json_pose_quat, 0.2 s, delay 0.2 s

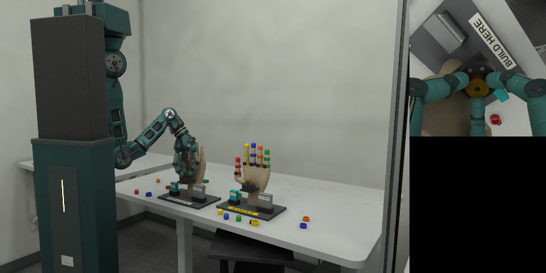R 295 -205 123, 0 -1 -100, -4 100 -1, 25, tips 0 -21 151, 17 10 151, -19 11 152. Base. Camera -947 -744 459, 93 34 -14, 34 -94 0
{"arm": {"position": [0.295, -0.205, 0.123], "rotation": [0.001, 0.022, -1.000, 0.003], "gripper": 0.025, "thumb": [0.000, -0.021, 0.151], "index": [0.017, 0.010, 0.151], "middle": [-0.019, 0.011, 0.152]}, "base": [0.000, 0.000, 0.000]}

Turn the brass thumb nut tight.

{"arm": {"position": [0.295, -0.205, 0.122], "rotation": [0.000, 0.113, -0.994, -0.001], "gripper": 0.023, "index": [0.016, 0.009, 0.151], "middle": [-0.017, 0.010, 0.150]}, "base": [0.000, 0.000, 0.001]}
